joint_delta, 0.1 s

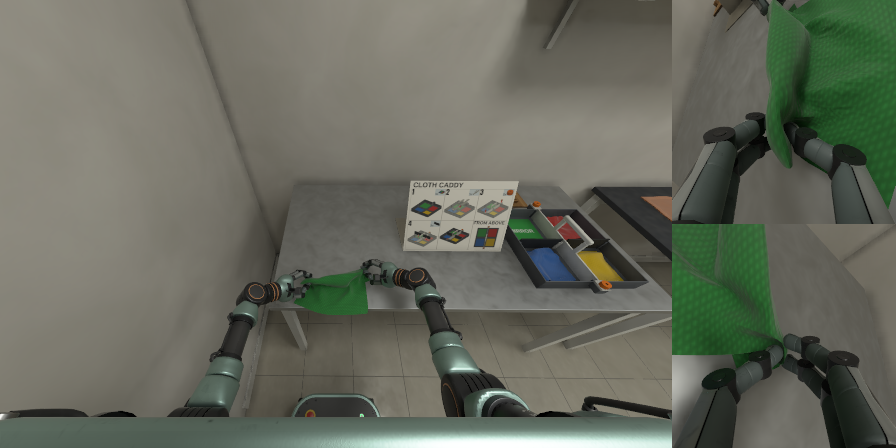R joints 9 3 66 58 -49 -45, 573 -118 839, 53 61 -59, 74 0 67, 0, tips 0 -10 146, 12 7 148, -12 4 148. L joints 0 1 76 56 -50 -40, 524 102 837, 52 -62 -59, -76 -2 -65, 0, tips 0 6 143, 12 -8 145, -12 -7 145. Torso joints 851. Base. Head 0 49. Camera 131 0 1610, 66 0 -75, 0 -100 0

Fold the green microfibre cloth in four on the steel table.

R499500504498499503500t500506497i500496497m500497497 L501500502498498503500t500494497i500506497m500506498 B500500500
